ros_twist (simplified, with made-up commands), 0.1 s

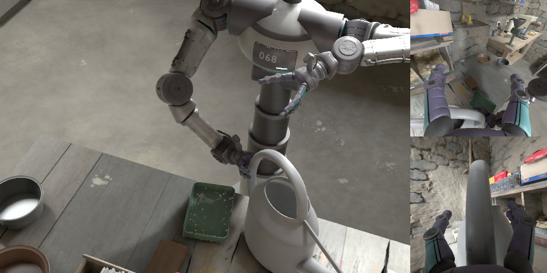R 328 44 951, 52 71 48, 80 -59 0, 75, tips 0 -43 96, 8 43 97, -8 43 97. L 348 54 1208, 69 -66 -29, -69 -73 3, 83, tips 0 50 96, 8 -49 97, -8 -49 97. Camera 1105 168 1889, -64 -22 -73, -35 94 2

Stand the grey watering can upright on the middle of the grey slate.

right_twist: {linear: {x: -0.067, y: -0.091, z: 0.039}, angular: {x: -0.25, y: 0.22, z: -0.18}}
right_gripper: {position: 0.074}
right_thumb: {thumb_x: 0.000, thumb_y: 0.000, thumb_z: 0.000}
right_index: {index_x: 0.000, index_y: 0.000, index_z: 0.000}
right_middle: {middle_x: 0.000, middle_y: 0.000, middle_z: 0.000}
left_twist: {linear: {x: 0.000, y: 0.000, z: 0.000}, angular: {x: 0.00, y: 0.00, z: 0.00}}
left_gripper: {position: 0.083}
left_thumb: {thumb_x: 0.000, thumb_y: 0.000, thumb_z: 0.000}
left_index: {index_x: 0.000, index_y: 0.000, index_z: 0.000}
left_middle: {middle_x: 0.000, middle_y: 0.000, middle_z: 0.000}
